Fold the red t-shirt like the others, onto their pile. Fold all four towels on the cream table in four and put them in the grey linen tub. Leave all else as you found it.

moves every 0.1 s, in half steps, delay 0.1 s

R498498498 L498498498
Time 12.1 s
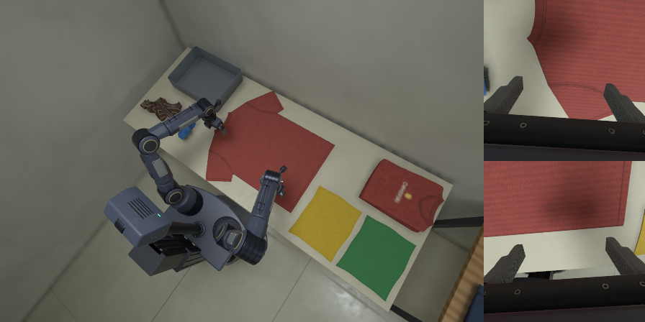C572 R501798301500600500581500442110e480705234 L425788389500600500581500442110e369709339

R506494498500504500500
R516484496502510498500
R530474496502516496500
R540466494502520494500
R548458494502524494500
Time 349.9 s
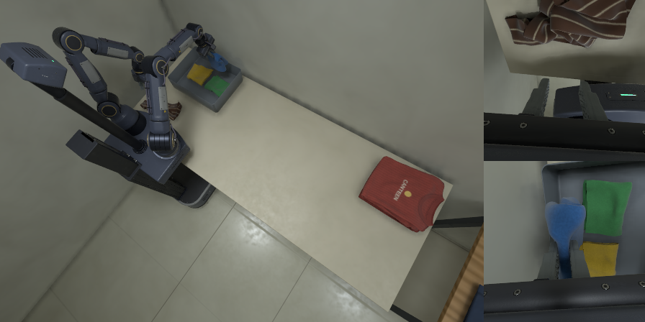C572 R420769504517596524446529421013e376694421 L309782458477591466583500444040e288668444

hold
hold
hold
hold
hold
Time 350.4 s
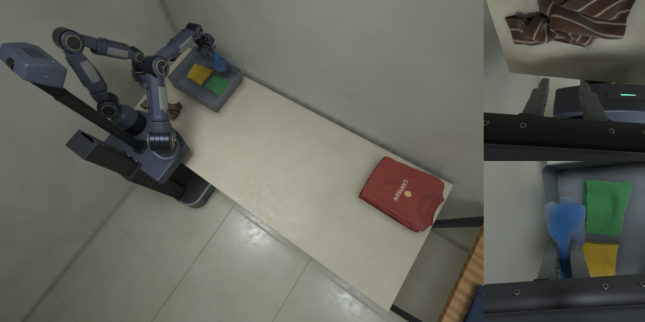C572 R420769504517596524446529421013e376694421 L309782458477591466583500444040e288668444

hold
hold
hold
hold
hold
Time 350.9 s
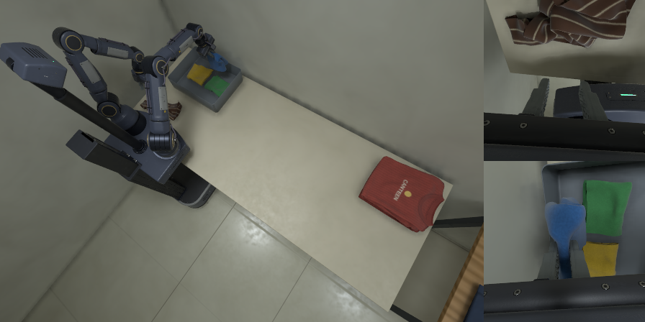C572 R420769504517596524446529421013e376694421 L309782458477591466583500444040e288668444

hold
hold
R502506500
R504516500502500500500
R508526502502500498500
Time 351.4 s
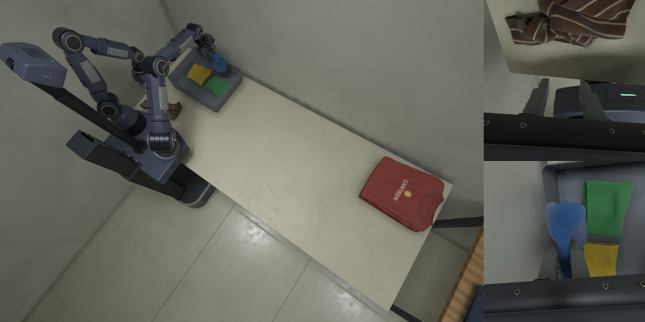C572 R421770504517596524446529421013e376694422 L309782458477591466583500444040e288668444

R508530502504500498500
R508536504504500498500
R508542502506500498500
R508548502506500498500
R506550500506500496500
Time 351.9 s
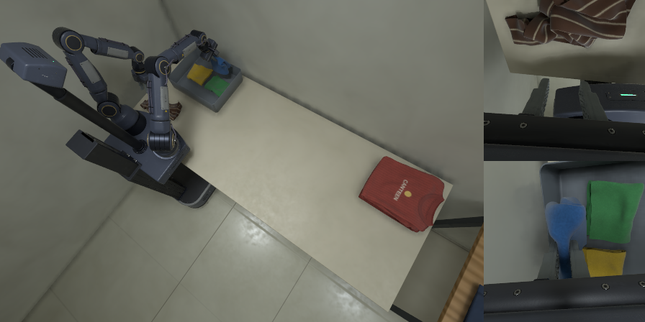C572 R423780505518595527447533422013e377697424 L309782458477591466583500444040e288668444

R502552500504502496500
R500552498506500496500
R500550498506500496500
R498548496506500496500
R494548490
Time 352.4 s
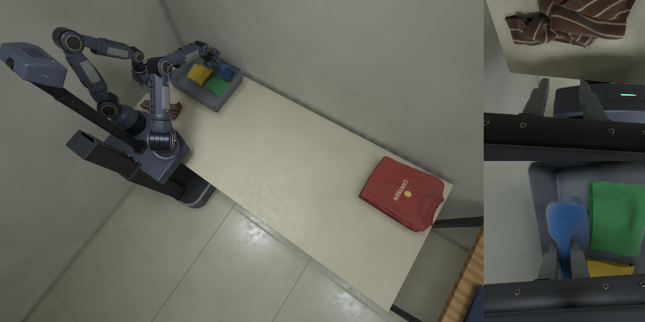C572 R424794505521593531448538424013e377701427 L309782458477591466583500444040e288668444

R490546484504500498500
R486542476
R480540470502500498500
R480536468
R480536466500500500500
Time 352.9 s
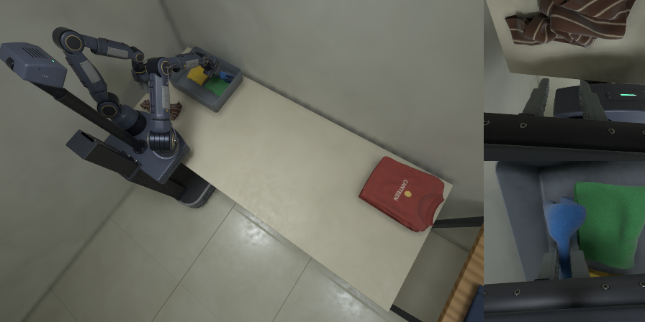C572 R420807500523591533448540425013e376703428 L309782458477591466583500444040e288668444

R478536464498500502500
R476534464
R476532462498500502500
R476530464496500502500
R476528464496500502500
